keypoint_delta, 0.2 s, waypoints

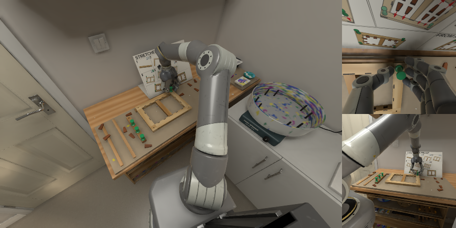R -4 629 743, 13 99 7, 79 -14 59, 28, tips 0 -24 175, 30 23 178, 0 27 178, -30 21 177. Camera 690, 0 78 63, 100 0 0

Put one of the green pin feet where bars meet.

R500500500494501496505499504t500492500i500503500m500500500r500504501
